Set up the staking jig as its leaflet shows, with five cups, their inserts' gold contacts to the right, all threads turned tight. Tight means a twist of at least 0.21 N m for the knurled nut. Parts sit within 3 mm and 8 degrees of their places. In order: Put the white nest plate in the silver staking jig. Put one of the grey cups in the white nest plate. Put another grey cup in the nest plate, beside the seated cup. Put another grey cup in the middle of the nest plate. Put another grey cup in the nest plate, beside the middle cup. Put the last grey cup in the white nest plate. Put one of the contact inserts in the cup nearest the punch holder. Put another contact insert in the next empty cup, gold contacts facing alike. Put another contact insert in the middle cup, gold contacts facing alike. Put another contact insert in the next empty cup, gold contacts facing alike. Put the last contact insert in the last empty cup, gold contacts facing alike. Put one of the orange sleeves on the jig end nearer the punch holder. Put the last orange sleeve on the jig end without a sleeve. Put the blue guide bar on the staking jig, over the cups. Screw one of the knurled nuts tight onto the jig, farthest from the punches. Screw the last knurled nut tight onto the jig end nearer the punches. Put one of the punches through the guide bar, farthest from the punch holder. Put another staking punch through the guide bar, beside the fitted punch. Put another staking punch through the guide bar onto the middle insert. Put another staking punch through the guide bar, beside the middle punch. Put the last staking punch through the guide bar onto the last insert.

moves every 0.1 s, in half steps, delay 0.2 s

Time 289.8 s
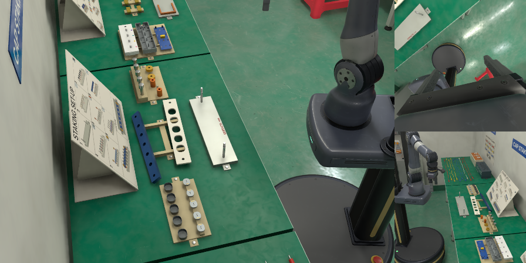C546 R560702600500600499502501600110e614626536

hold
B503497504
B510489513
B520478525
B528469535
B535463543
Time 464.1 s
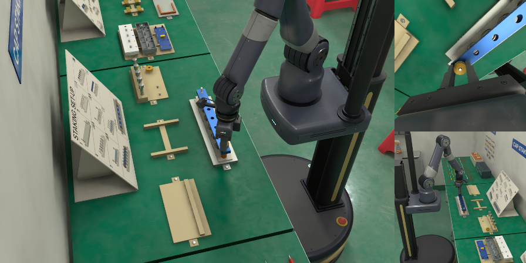C546 R526770494500600501538499593027e557636520

R501498503497608501500
R501498503497610501500
R501498503497610501500
R501498503497610501500
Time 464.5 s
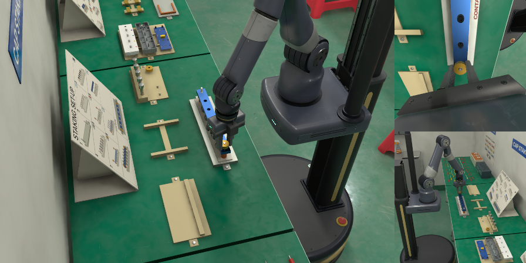C546 R527770494500600501594500535027e557636520

R501498503497608501500
R501498503498588499500
R501498503500550500500
R501498503500522500500
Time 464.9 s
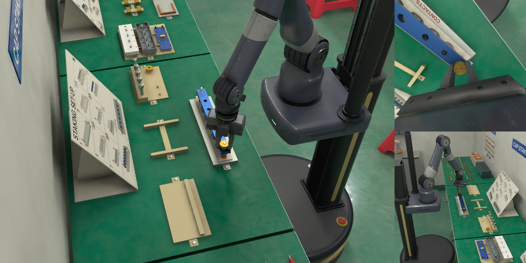C546 R527770494500600500589500455027e557636520

R501498503500508500500
hold
hold
R501498503500500500510
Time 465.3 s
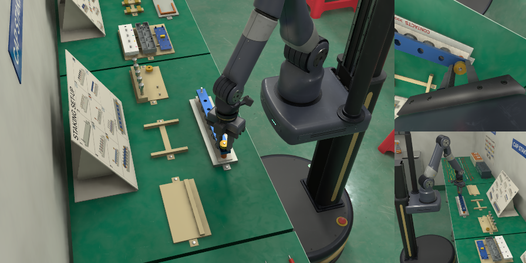C546 R527770494500600500581500441027e557636520

hold
hold
hold
R500500500500492500500
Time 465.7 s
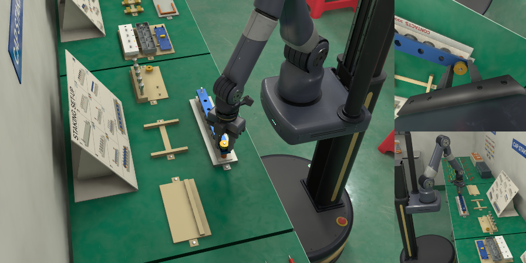C546 R527769494500600500581500441037e557635520

R500500500500456500500
R499498502500418500500
R499498502500404500500
R501500503500402500500
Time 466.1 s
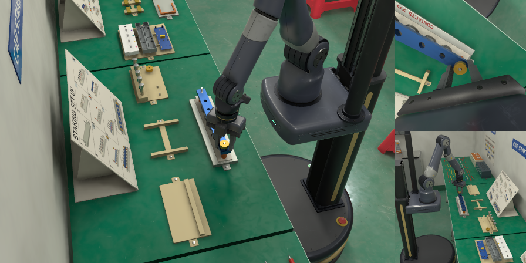C546 R527770494500600500596500471037e557636520

R502500501500398500500
R502498501500396500500
R499498502500398500500
R499500502502398501500
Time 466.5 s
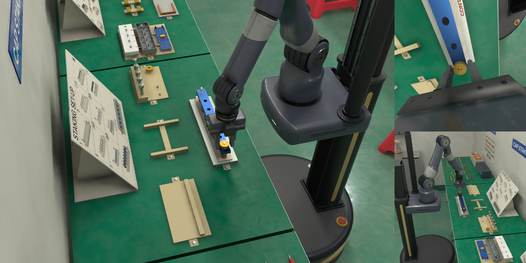C546 R527770494500600500589500545037e557635520

R499500502502398501500
R502498501500400500500
R501498503500400500500
R501500503500400500500
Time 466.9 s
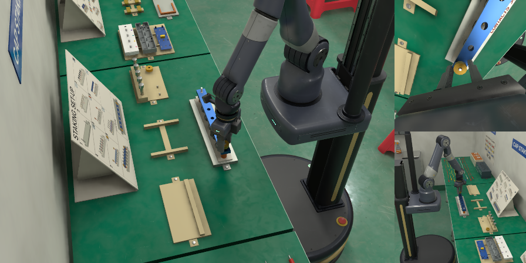C546 R527769494500600500532500595037e557635520

R499500502500398500500
R500498500500400500500
R502498501502398501500
R501500503502400501500
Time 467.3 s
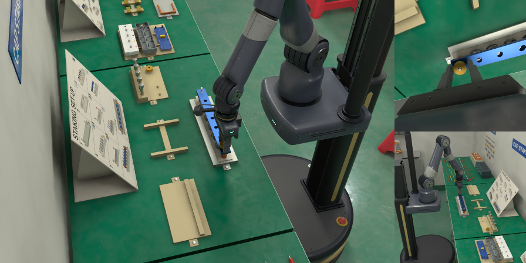C546 R526769494500600500456500590037e556635520

R499500502500400500500
R499498502500398500500
R502498501500400500500
R502500501502398501500
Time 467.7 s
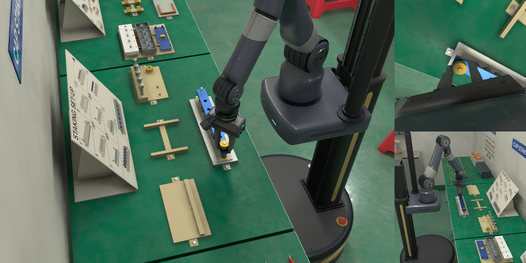C546 R526769494500600500406500534037e556635520

R501500503502400501500
R499498502500400500500
R499498502500398500500
R499500502500398500500
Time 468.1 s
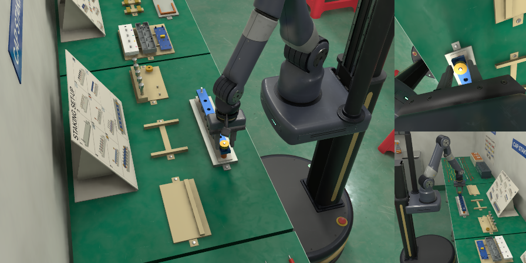C546 R527769494500600500409500459037e557635520

R502500501500398500500
R502498501499398502500
R501498503501398503500
R501500503502404501500
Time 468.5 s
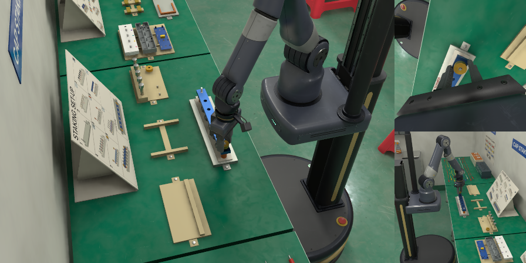C546 R527769494500600500464500407037e557635520

R500500500500434500500
R499498502500468500500
R501498503500488500500
hold
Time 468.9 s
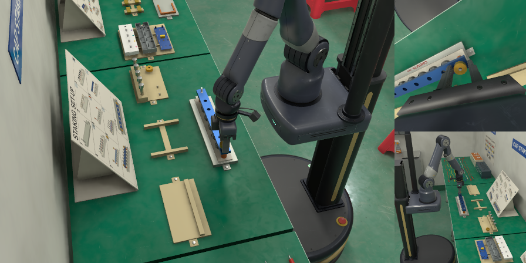C546 R527769494500600500515500401037e557635520

hold
R499500502500500500463
hold
hold
hold
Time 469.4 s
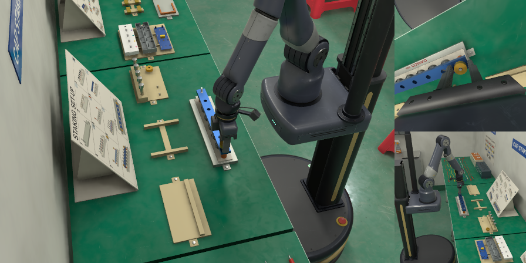C546 R526770494500600500516500401029e556636520

R501498503
hold
R501498503500508500500
R501498503500544500500
R501498503500580500500
R501498503498598499500
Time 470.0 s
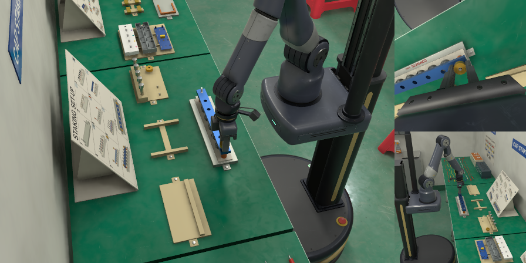C546 R526770494500600500502500400027e557636520

R501498503498602499500
R501498503498600499500
R501498503498600499500
R501498503497602501500
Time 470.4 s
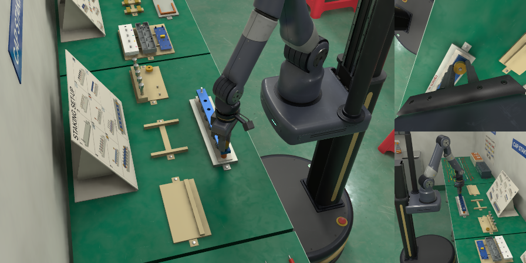C546 R527770494500600501439500420027e556636520

R501498503497602501500
R501498503498600499500
R501498503498602499500
R501498503498602499500
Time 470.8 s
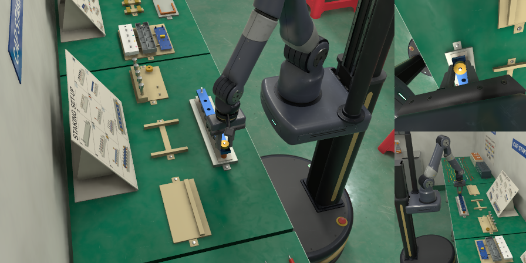C546 R527770494500600500401500485027e556636520

R501498503498602499500
R501498503498602499500
R501498503498602499500
R501498503498602499500
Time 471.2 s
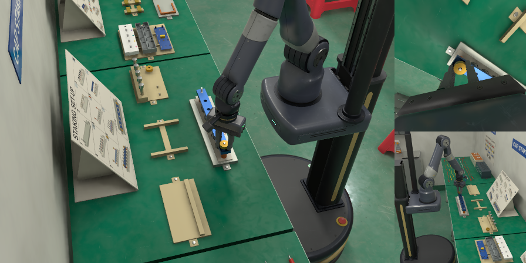C546 R527770494500600500419500559027e556636520

R501498503498600499500
R501498503498600499500
R501498503498600499500
R501498503497602501500
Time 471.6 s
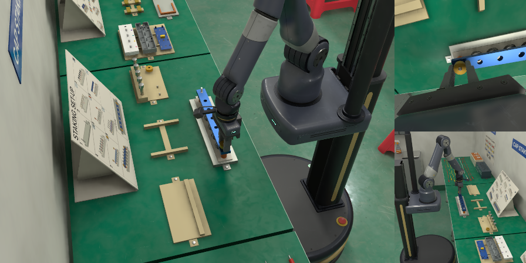C546 R527770494500600501483499599027e556636520

R501498503497602501500
R501498503498600499500
R501498503498602499500
R501498503497600501500
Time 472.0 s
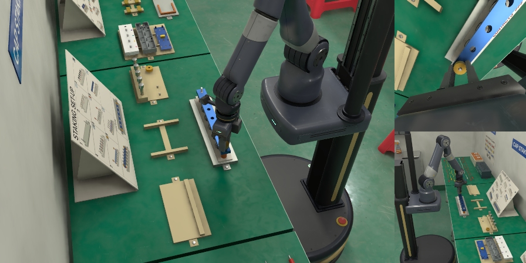C546 R527770494500600501565499576027e556636520

R501498503497602501500
R501498503497602501500
R501498503497602501500
R501498503498602499500
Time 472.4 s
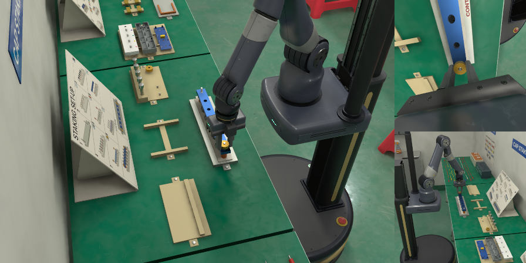C546 R527770494500600500598500519027e556636520

R501498503498596499500
R501498503500566500500
R501498503500534500500
hold
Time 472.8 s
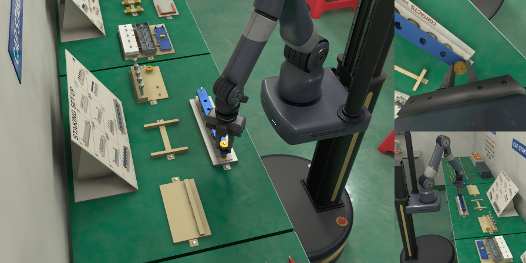C546 R527770494500600500586500449027e556636520

R501498503500502500500
hold
hold
R501498503500500500510
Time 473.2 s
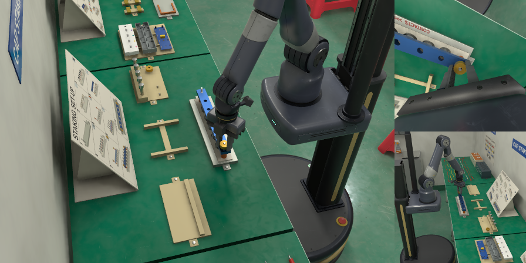C546 R527770494500600500581500442027e556636520

hold
hold
hold
R499500502500478500500
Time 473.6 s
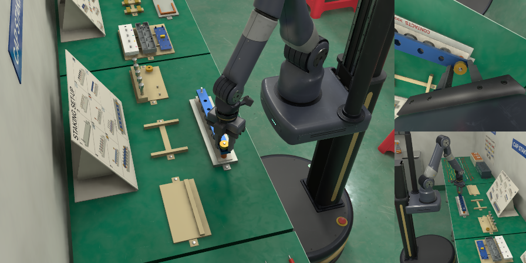C546 R527770494500600500581500442037e556636520

R499500502500436500500
R502498501500408500500
R502498501500400500500
R501500503500398500500
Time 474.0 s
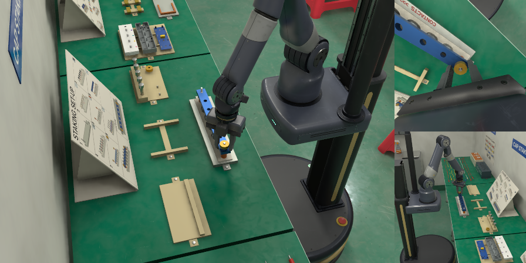C546 R527770494500600500598500479037e556636520

R499500502500398500500
R500498500502398501500
R500498500502400501500
R501500503500398500500
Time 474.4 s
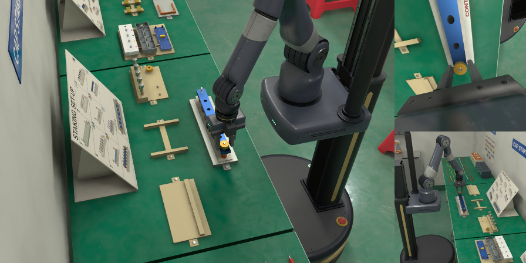C546 R527770494500600500584500554037e556636520

R501500503500398500500
R501498503500400500500
R500498500500398500500
R499500502502398501500
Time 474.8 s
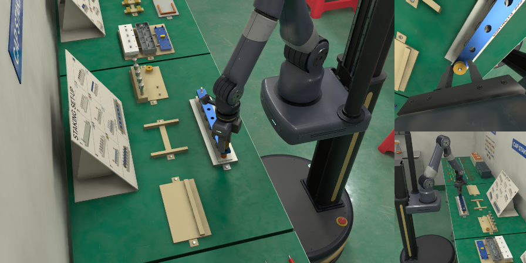C546 R527770494500600500523500597037e556636520

R501500503502398501500
R502498501500400500500
R500498500500402500500
R499500502500398500500
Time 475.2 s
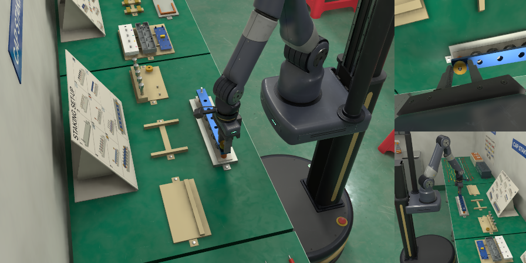C546 R527770494500600500448500585037e556636520

R501500503502400501500
R501498503502400501500
R502498501500398500500
R499500502500400500500
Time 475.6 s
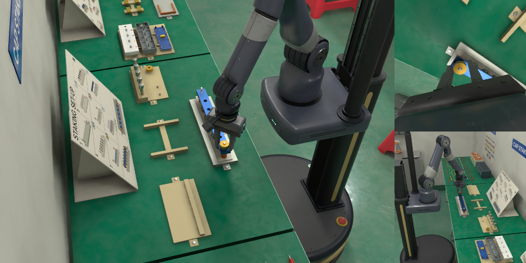C546 R527770494500600500403500524037e556636520

R499500502502400501500
R499498502502398501500
R502498501500398500500
R501500503500398500500
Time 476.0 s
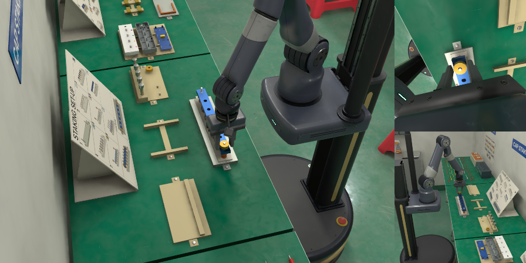C546 R526770494500600501413500450037e556636520

R501500503500400500500
R499498502500398500500
R500498500502398501500
R502500501501420503500
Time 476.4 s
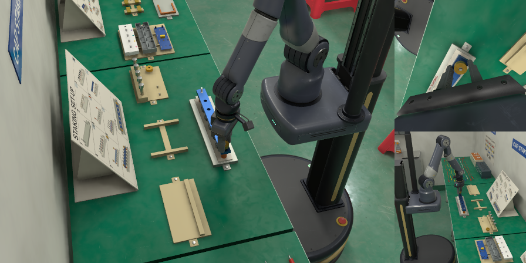C546 R526770494500600500474500403037e556636520

R501500503500450500500
R501498503500478500500
hold
hold
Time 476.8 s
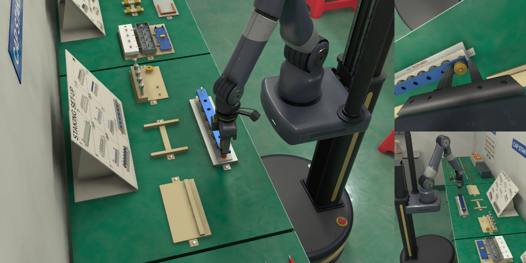C546 R527770494500600501516501401037e556636520

R499500502500500500463
hold
hold
hold
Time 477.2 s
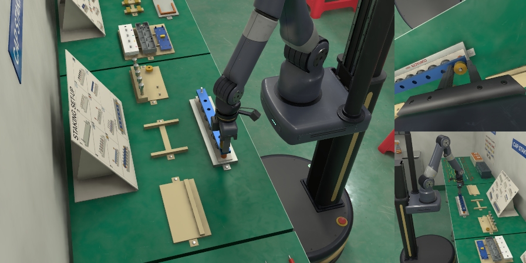C546 R527770494500600501516501401028e556636520

R501498503498508499500
R501498503498544499500
R501498503500582500500
R501498503498600499500
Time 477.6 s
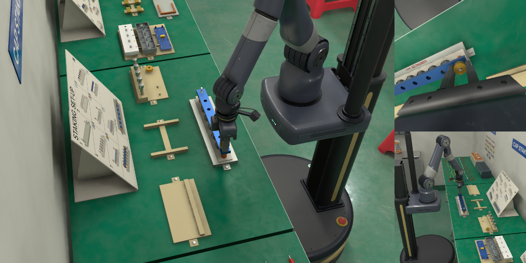C546 R527770494500600500502500400027e556636520

R501498503498602499500
R501498503498602499500
R501498503498602499500
R501498503498604499500
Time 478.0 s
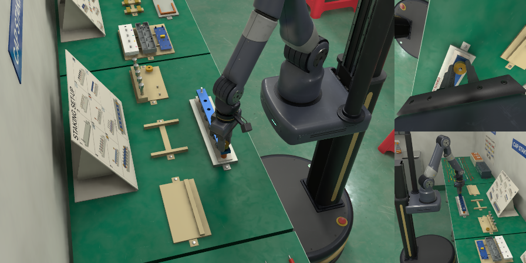C546 R527770494500600500432500427027e556636520

R501498503497602501500
R501498503497604501500
R501498503498602499500
R501498503500602500500
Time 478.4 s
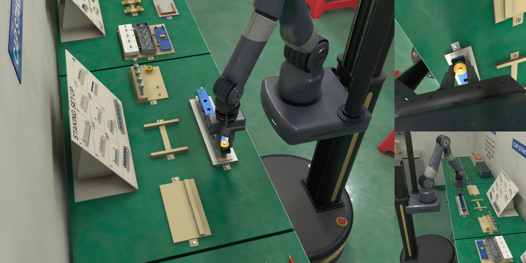C546 R527770494500600500400500497027e556636520

R501500503500602500500
R501500503498602499500
R501500503498602499500
R501498503498602499500
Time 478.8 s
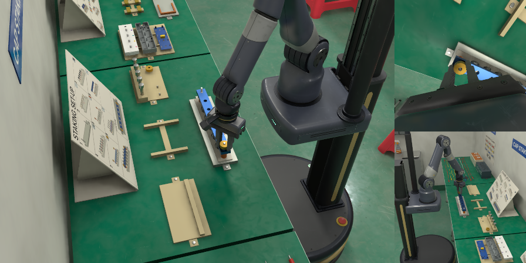C546 R527770494500600500428500569027e556636520

R501498503498602499500
R501498503498602499500
R501498503497604501500
R501498503497602501500
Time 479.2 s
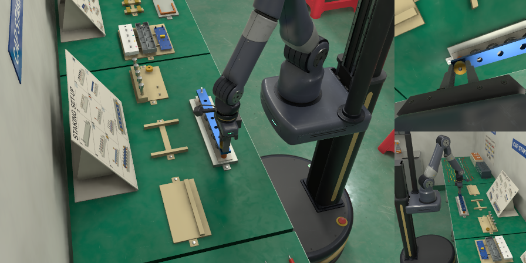C546 R527770494500600501498499600027e556636520

R501500503497604501500
R501500503498604499500
R501500503497598501500
R501498503497568501500
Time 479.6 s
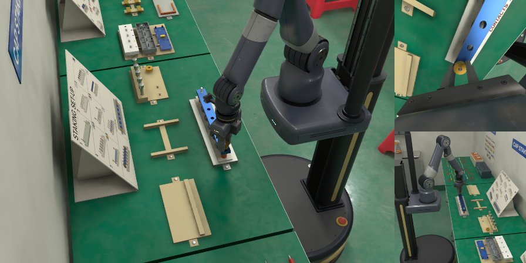C546 R527770494500600501569499572027e556636520

R501498503498532499500
R501498503498512499500
hold
hold
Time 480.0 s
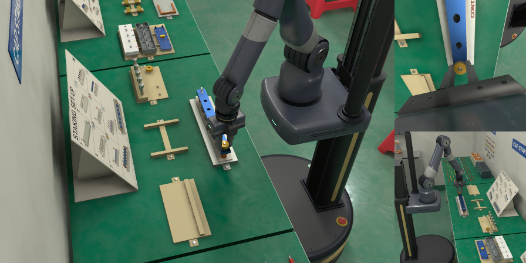C546 R527770494500600500589500546027e556636520

R501498503500524500500
R501498503500548500500
R501498503500556500500
R501498503500558500500
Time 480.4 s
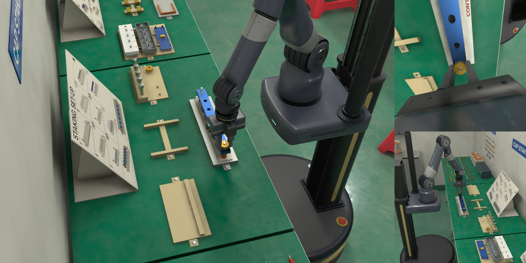C546 R527770494500600500596500528027e556636520

R501498503497558501500
R501498503497554501500
R501498503500532500500
R501498503500512500500
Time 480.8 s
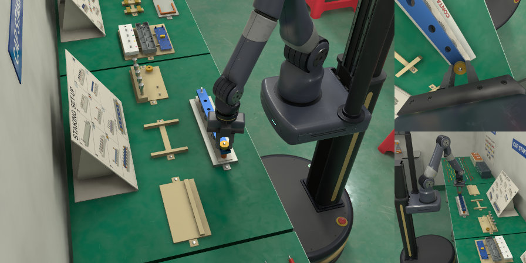C546 R527770494500600500599500486027e556636520

hold
hold
R501498503500520500500
R501498503500536500500
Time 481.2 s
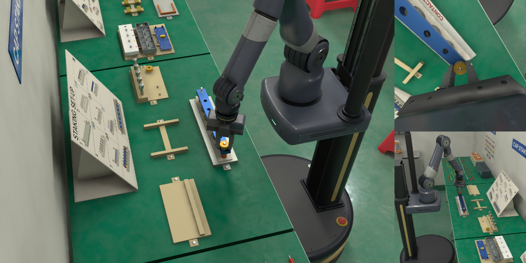C546 R527770494500600500598500479027e556636520

R501498503500526500500
hold
hold
R501498503500522500500
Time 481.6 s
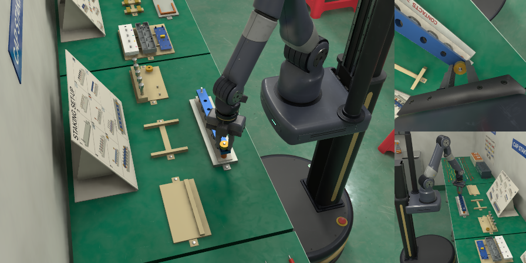C546 R527770494500600500594500465027e556636520

R501498503500538500500
R501498503500528500500
hold
hold
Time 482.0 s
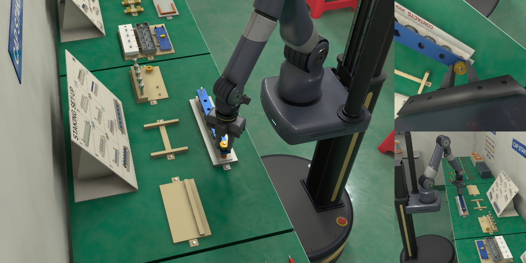C546 R527770494500600500587500450027e556636520

R499498502500502500512
hold
hold
hold
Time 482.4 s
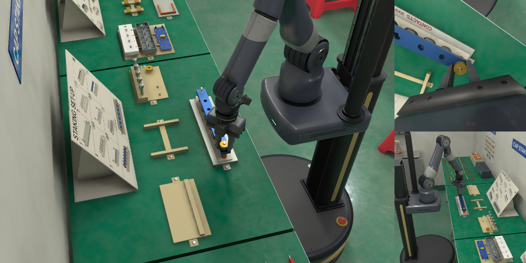C546 R526770494500600500586500449039e556636520

hold
R502500501
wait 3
R501482503
R500466504
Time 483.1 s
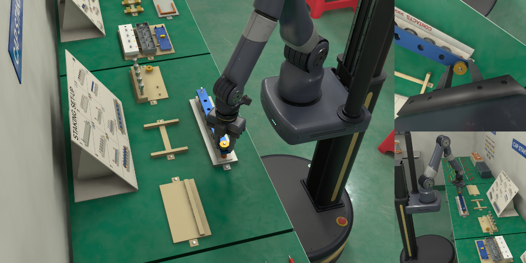C546 R527770494500600501586500449039e556636520

R497464507
R491470516500494500503
R476482542500482500500
R461492566500472500500
